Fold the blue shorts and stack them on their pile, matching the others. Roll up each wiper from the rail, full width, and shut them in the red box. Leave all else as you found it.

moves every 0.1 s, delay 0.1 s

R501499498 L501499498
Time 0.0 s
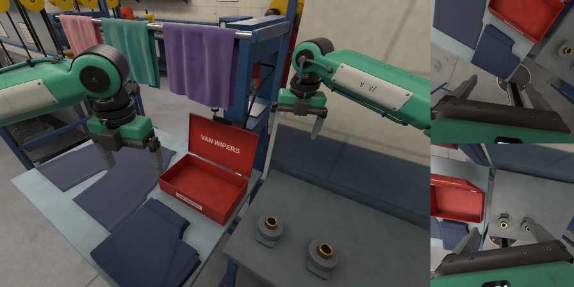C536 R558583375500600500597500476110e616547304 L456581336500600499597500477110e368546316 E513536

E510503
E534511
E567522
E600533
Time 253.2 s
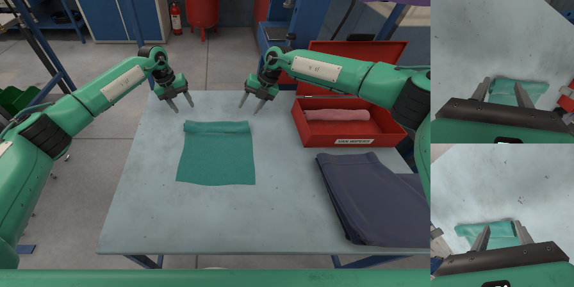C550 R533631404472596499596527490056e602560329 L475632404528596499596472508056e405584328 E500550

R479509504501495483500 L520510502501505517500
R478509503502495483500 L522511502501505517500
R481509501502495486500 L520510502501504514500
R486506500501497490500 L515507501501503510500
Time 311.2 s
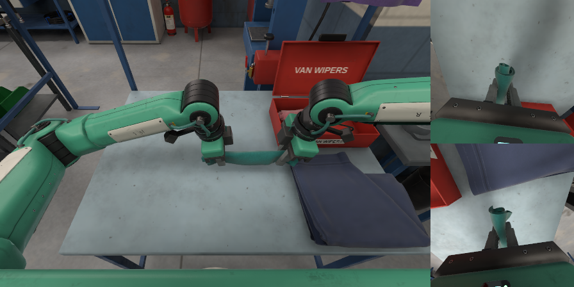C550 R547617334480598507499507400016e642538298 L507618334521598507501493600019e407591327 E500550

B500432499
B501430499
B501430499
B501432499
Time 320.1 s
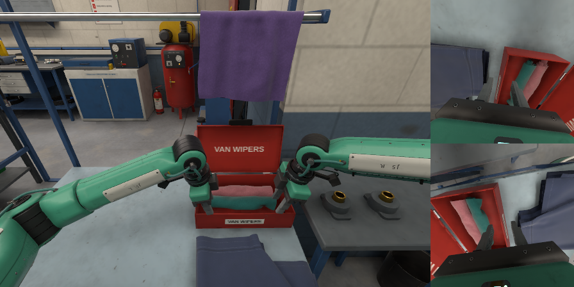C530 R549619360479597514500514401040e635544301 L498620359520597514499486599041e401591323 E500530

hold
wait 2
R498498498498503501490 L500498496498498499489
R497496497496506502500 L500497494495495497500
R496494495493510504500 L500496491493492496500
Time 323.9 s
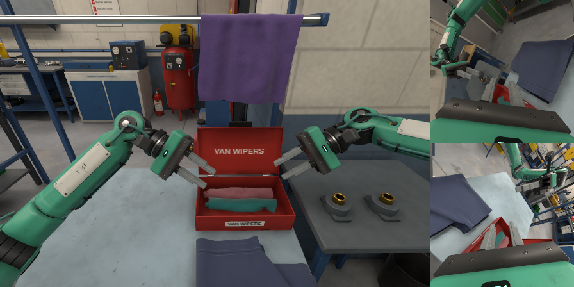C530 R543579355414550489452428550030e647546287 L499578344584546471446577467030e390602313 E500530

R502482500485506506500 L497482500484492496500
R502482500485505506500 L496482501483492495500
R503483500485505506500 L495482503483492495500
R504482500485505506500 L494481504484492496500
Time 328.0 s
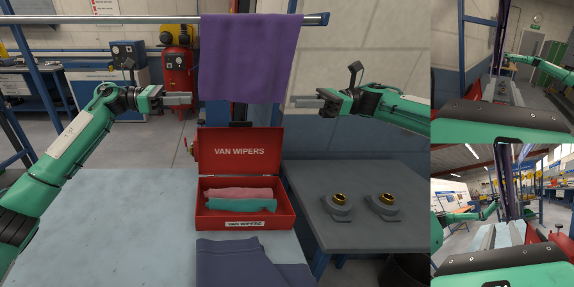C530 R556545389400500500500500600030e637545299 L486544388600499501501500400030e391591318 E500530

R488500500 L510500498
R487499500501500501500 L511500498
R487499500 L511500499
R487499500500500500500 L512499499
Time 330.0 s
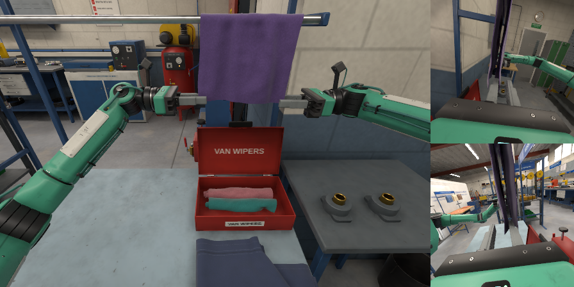C530 R546546390400500500500500600030e634545302 L496545388600500501501499400002e396590321 E500530

hold
L500499499
hold
hold
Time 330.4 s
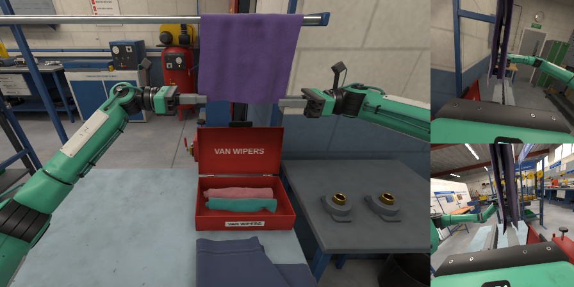C530 R546546390400500500500500600002e634545302 L496544388600500501501499400002e396590321 E500530

hold
hold
hold
hold
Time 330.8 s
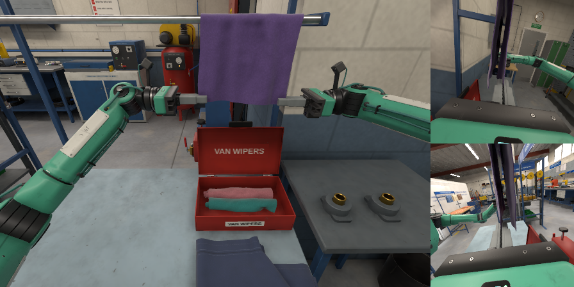C530 R546546390400500500500500600002e634545302 L497544388600500501501499400002e396590321 E500530

hold
hold
hold
R499498493 L499499493
R500498486 L499499487e498507497
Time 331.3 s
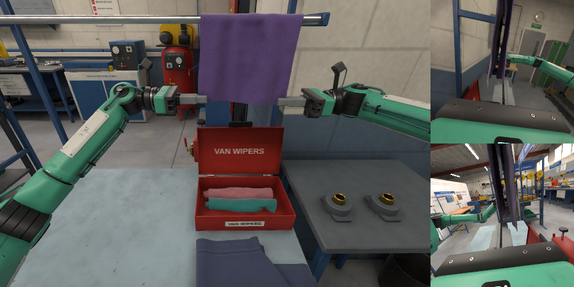C530 R546546390400500500500500600002e635545302 L497544388600500501501499400002e395590320 E500530

R500497478 L499499479501500500500
R500497473e513497484 L499499474
R500497471 L499500472
R500498471 L499501471
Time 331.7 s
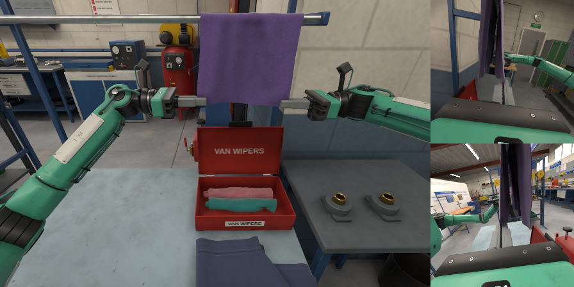C530 R546545381400499500500500600002e641544294 L496544379600500501501500400002e390593317 E500530

R500498472 L499500472
R500498472 L499500473
R500498471 L499500472
R500498471 L499499473
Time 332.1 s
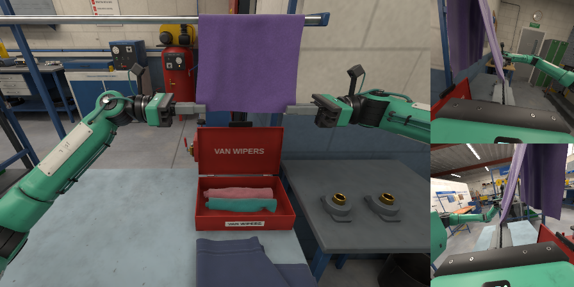C530 R546545369400499500500500600002e647545286 L496545368600500501501500400002e384594312 E500530

R500497476 L499499477501501500500
R500498483 L499500483
R499499491 L499500491
R499500497500500499500
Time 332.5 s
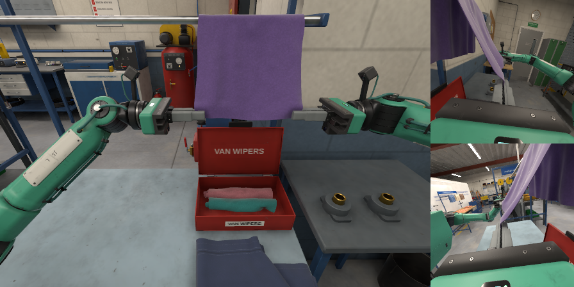C530 R546544361400499500500500600002e650546281 L496545360600500500500501400002e381595310 E500530

hold
hold
hold
hold
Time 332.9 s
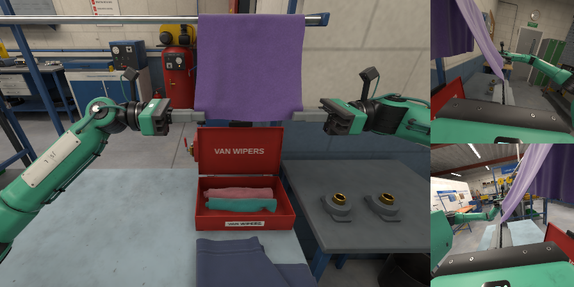C530 R546544361400500500500500600002e650546281 L496545360600500500500500400002e381595310 E500530

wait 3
R500499498 L498499499
R501499498
R502498499 L497499499
hold
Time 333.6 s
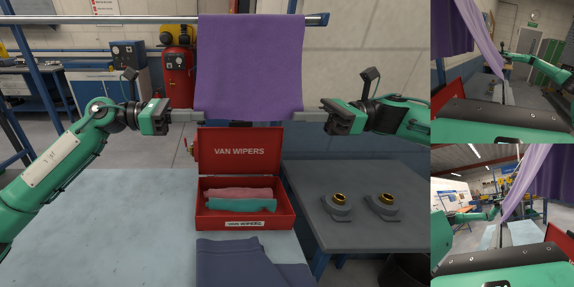C530 R547544361400500500500500600002e651546281 L496545360600500500500501400002e381595310 E500530

R501499499 L497499498
hold
R501499498 L498499498
R501499498 L498499499
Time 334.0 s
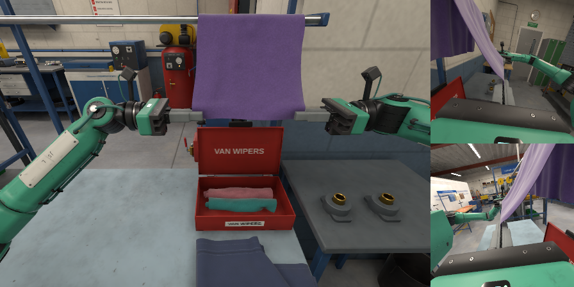C530 R547544361400500500500500600002e651546281 L495545360600500500500501400002e380595310 E500530

hold
hold
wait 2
R500499499502500500500 L499499498501500499500
R500499499509500500500 L499499498509500500500
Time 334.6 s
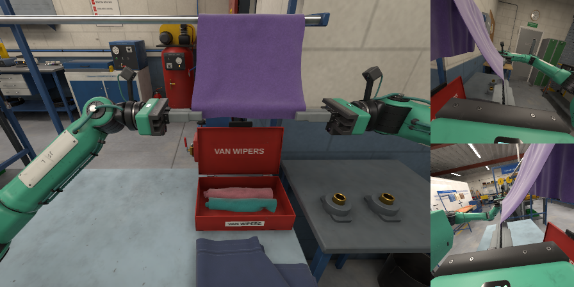C530 R548544361400500500500500600002e651546281 L495545360600500500500501400002e380595309 E500530

R500499499518500500500e499503503 L499500499518500500500
R500499499529500501500 L499499499529500500500
R500499499539500501500 L498499499539500500500e514517503
R500499499546500501500e500509503 L499499499546499500500
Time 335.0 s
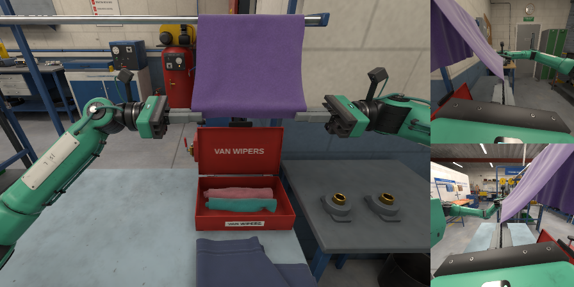C530 R548544361400500499500468595002e651549281 L495545360600500500500532405002e384599310 E500530

R500499498549501501500 L499500499549499500500
R499499498551501501500 L499499498551499500500
R500499498552500500500 L499499498552500500500
R500499499552500500500e499511504 L499499498552500501500
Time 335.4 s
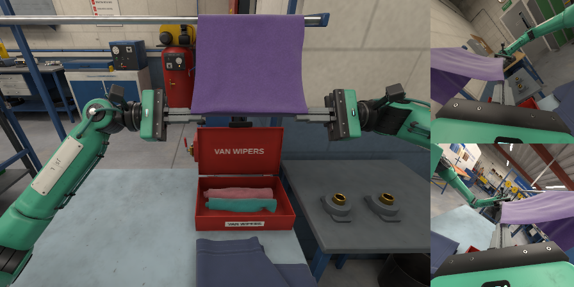C530 R548544361400500500500413550002e651554282 L495545360600500500500587450002e390606311 E500530

R500499499551500501500 L499500499551499501500
R499499498552500501500 L499499499551499500500
R499499498551500501500 L499499499551500500500e519515502
R500499499551500501500e498512505 L499500498552500500500
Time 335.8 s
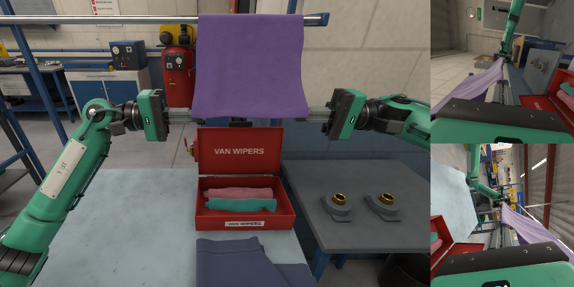C530 R548544361400500500500403477002e651559282 L495545360600500500500597523002e396611312 E500530

R500500499552500501500 L499500499552500500500
R499499499552501501500e499511503 L499499499552499500500
R499499498552501501500 L498499499552499500500
R499499498551500501500 L498499498551500500500
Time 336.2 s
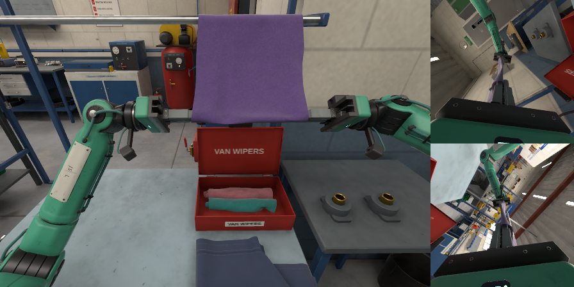C530 R548544361400500500500445417002e651564283 L495545360600500500500555584002e403615312 E500530

R499499499551500500500 L499498498551500501500
R500499499551500500500e496511506 L499499499552499501500
R500499498552500501500 L499499499552499500500
R499499498552500501500 L499500498552500500500
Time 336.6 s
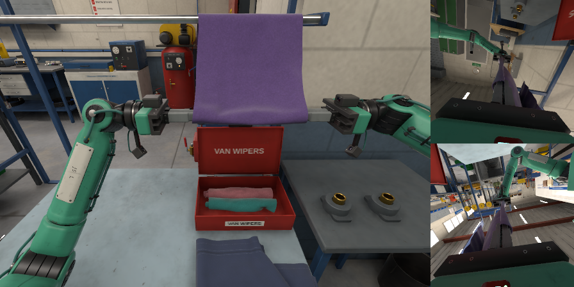C530 R548544361400500500500516401002e650569284 L495545360600500501499483599002e408617313 E500530

R499499499552500501500e495514506 L498499498552500500500
R499499499551500500500 L498499499551500500500
R499499499551500500500 L499499499551500501500e514504501
R499499498548500501500 L499499499548499501500
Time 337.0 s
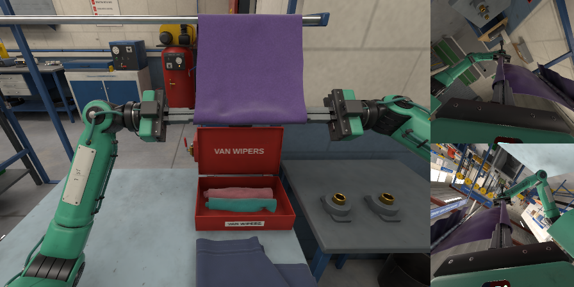C530 R548544361400500500500580439002e649576286 L494545360600500500500420560002e413620313 E500530

R500499499543500501500e495513505 L499499498543499500500
R499499499534500500500 L498499499534500500500
R499498499526500500500 L498499498525500500500
R499499498514500500500 L498499498514500500500
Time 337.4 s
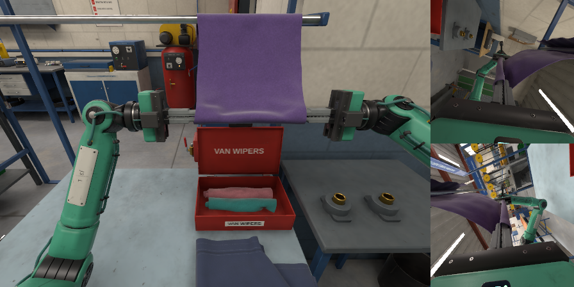C530 R548544361400500500500600492002e647580287 L494545360600500500500400508002e415621313 E500530

hold
L499499499501500500500
hold
hold
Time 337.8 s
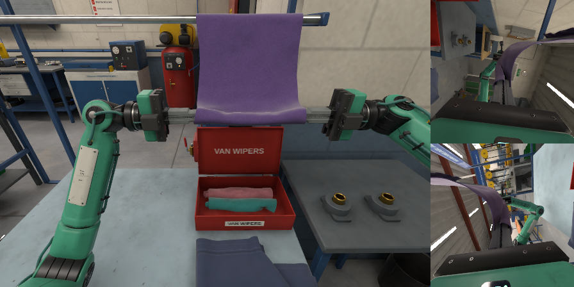C530 R548544361400500500500600500002e647580287 L495545360600500500500400500002e416621313 E500530

hold
hold
hold
hold
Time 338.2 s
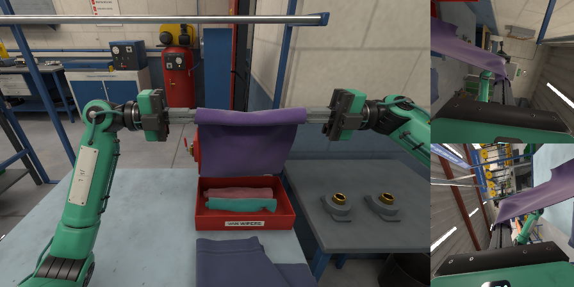C530 R548544361400500500500600500002e647580287 L495545360600500500500400500002e416621313 E500530

hold
hold
hold
hold
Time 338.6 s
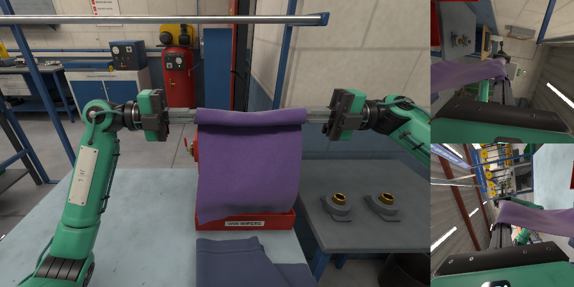C530 R548544361400500500500600500002e647580287 L495545360600500500500400500002e416621313 E500530

hold
hold
hold
hold
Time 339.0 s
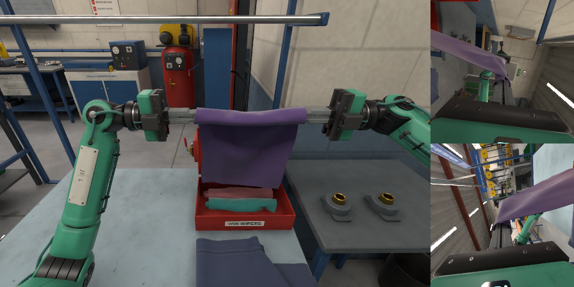C530 R548544361400500500500600500002e647580287 L495545360600500500500400500002e416621313 E500530

hold
hold
hold
hold
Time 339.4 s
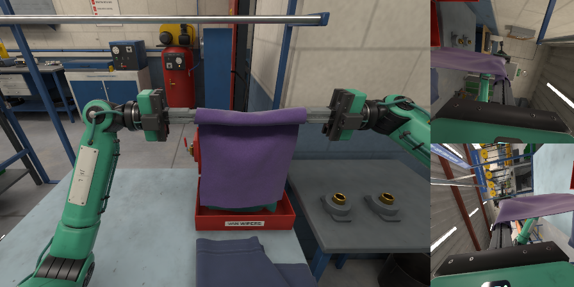C530 R548544361400500500500600500002e647580287 L495545360600500500500400500002e416621313 E500530

hold
hold
B500503500
B500510500
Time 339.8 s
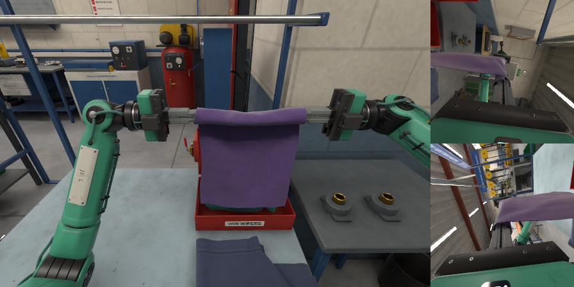C530 R548544361400500500500600500002e647580287 L495545360600500500500400500002e415621313 E500530

R498498499 B500520500
B500530500
B499540500
B499548500
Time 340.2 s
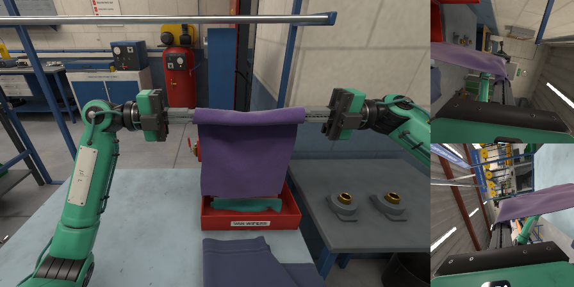C530 R547544361400500500500600500002e643580287 L494545360600500500500400500002e412621313 E500530

B499555500
B499561500
B499566500
B500569500
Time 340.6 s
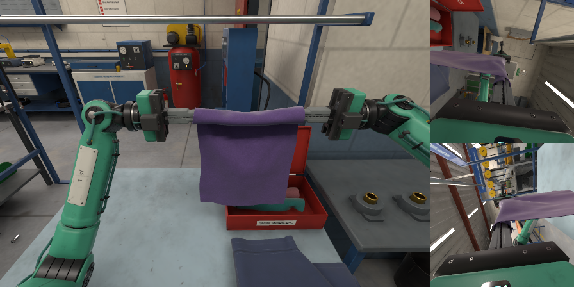C530 R547544361400500500500600500002e643580287 L494545360600500500500400500002e411621313 E500530

B500570500
B499570500
B499568500
B499565500
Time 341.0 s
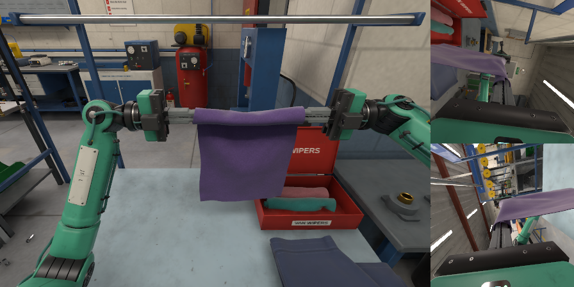C530 R548544361400500500500600500002e644580287 L495545360600500500500400500002e412621313 E500530

B499560501
B499554501
B499546500
B500538500
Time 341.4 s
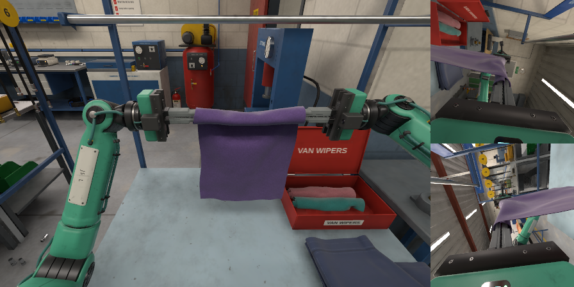C530 R548544361400500500500600500002e646580287 L495545360600500500500400500002e414621313 E500530

B500529500
B500518500
B500508500
hold
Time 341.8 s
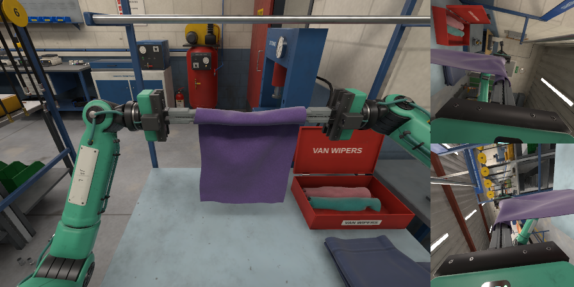C530 R548544361400500500500600500002e648580287 L495545360600500500500400500002e417621313 E500530

hold
hold
hold
hold
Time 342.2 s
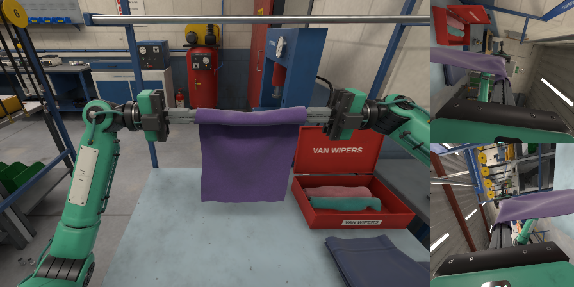C530 R548544361400500500500600500002e647580287 L495545360600500500500400500002e415621313 E500530

hold
hold
hold
hold
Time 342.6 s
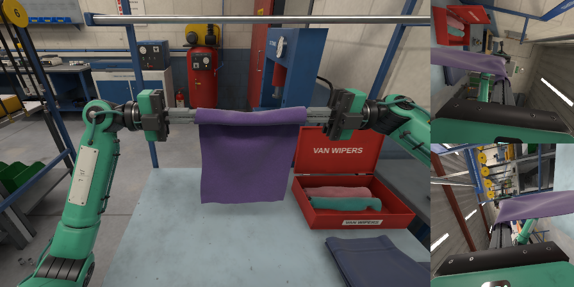C530 R548544361400500500500600500002e647580287 L495545360600500500500400500002e416621313 E500530

hold
hold
Le493497500
L499499498e475490499
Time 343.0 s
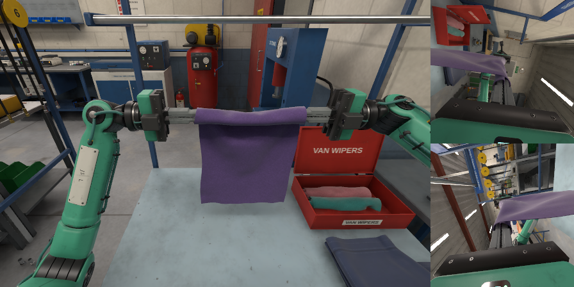C530 R548544361400500500500600500002e647580287 L495545360600500500500400500002e414620313 E500530

Le461482498
L498498499e456477497
Le458474496
Le462472496
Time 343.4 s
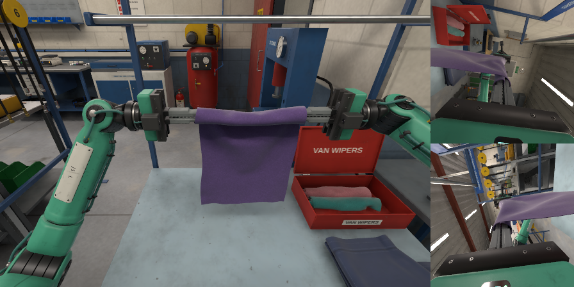C530 R548544361400500500500600500002e647580287 L495545360600500500500400500002e397611312 E500530

L499499498e466471496
Le469470496
Le472469496
Le480475497
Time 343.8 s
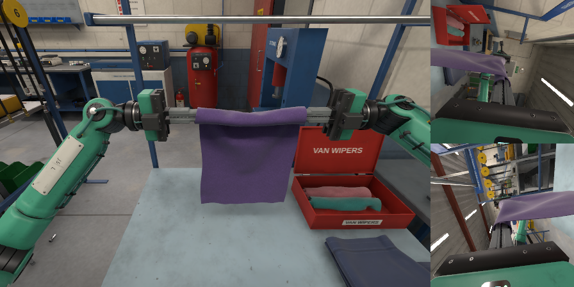C530 R548544361400500500500600500002e647580287 L495545360600500500500400500002e383599310 E500530

L499499499
hold
hold
hold
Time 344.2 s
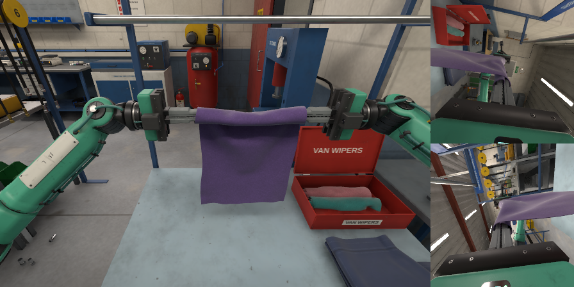C530 R548544361400500500500600500002e647580287 L495545360600500500500400500002e381596310 E500530

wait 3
R496501492500500500500 L496501493500500500500
R492503485499500500500 L492503485499500500500
R488505477498500500500 L488505477
R486507471498500500500 L486507472498500500500e479503480
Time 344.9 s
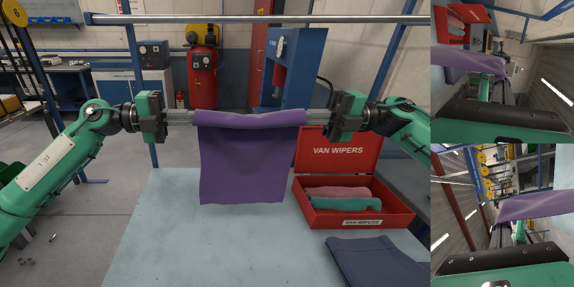C530 R546545357400500500500600498002e649581284 L493546356600500500500400501002e377597305 E500530

R486509469498500500500 L485510470498500500500
R486511469498500500500 L486512470498500500500
R487513470498500500500 L487513471498501500500
R488513471498499500500e507500486 L487512472497501500500
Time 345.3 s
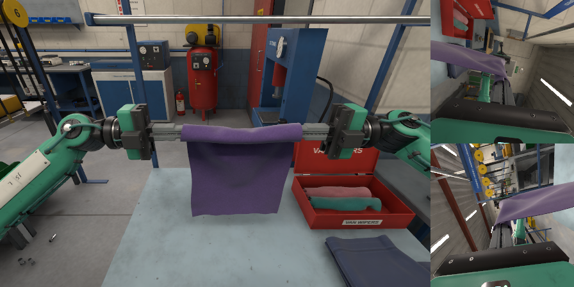C530 R540549345400500500500600495002e653582277 L487550344600500501500400504002e367599295 E500530

R488514472498499500500 L488514472497500500500
R488515472497500500500 L489515472497500500500
R489517473497500500500 L489517473497501500500
R490518473497500500500 L489518474497501500500
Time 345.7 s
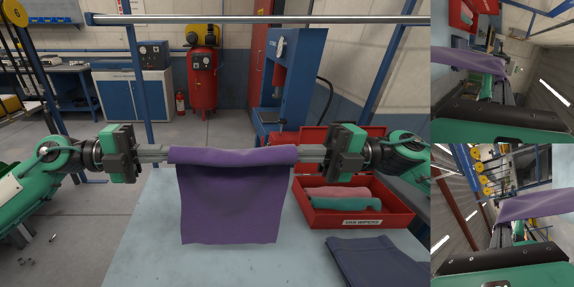C530 R535556333400500500500600491002e655582271 L482557333600500501500400509002e360601284 E500530

R490520474497500500500 L490521475497500500500e484502469
R491521474497500499500 L491522475497500500500
R491523475496499499500 L491523475497500500500
R492523476497499500500 L492523476497500500500
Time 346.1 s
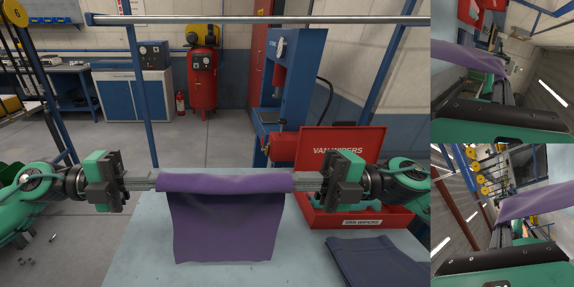C530 R531565323400500500500599486002e657583265 L478566323600500501500401513002e353602270 E500530

R494519481498500500500 L494520481497501500500
R496514486498500500500 L496515486
R498508493 L497508493499500501500
L499502497
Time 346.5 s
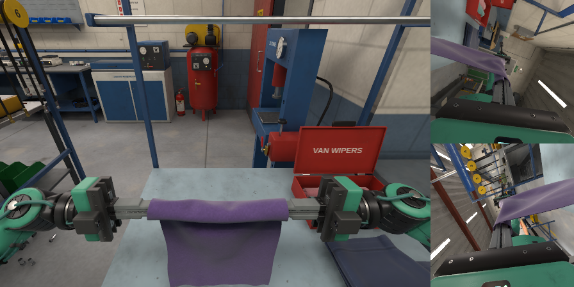C530 R529572316400500500500598483002e658584262 L475573316600500500500401517002e351603262 E500530

L500499499500500500500
hold
R500499498
hold
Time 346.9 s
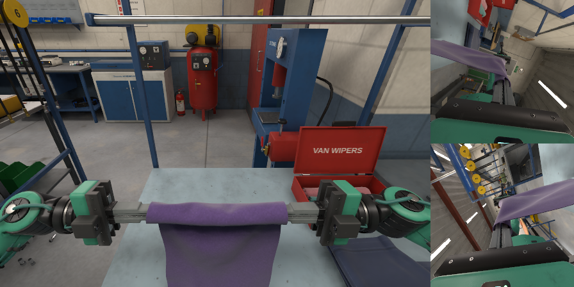C530 R529573316400500500500598483002e658584262 L475574316600500500500401517002e351603262 E500530

hold
hold
hold
hold
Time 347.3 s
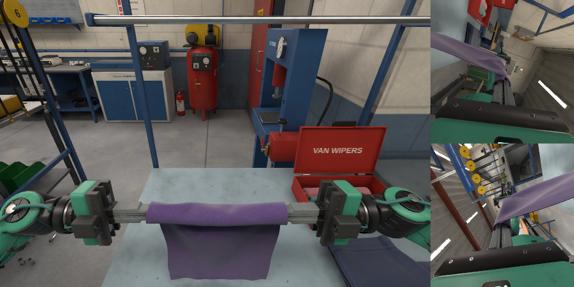C530 R529573316400500500500598483002e658584262 L475574316600500500500401517002e351603262 E500530

E500514
E500539
E500566
E500577
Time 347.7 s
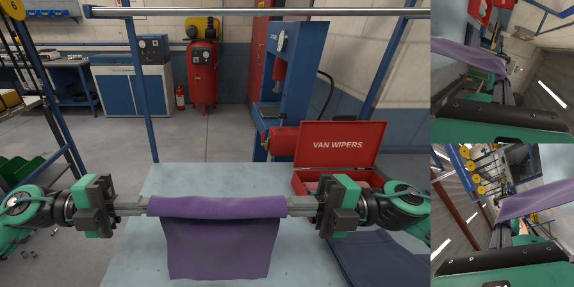C535 R529571316400500500500598483002e658582262 L475572316600500500500401517002e351601263 E500535

E500564
hold
hold
hold
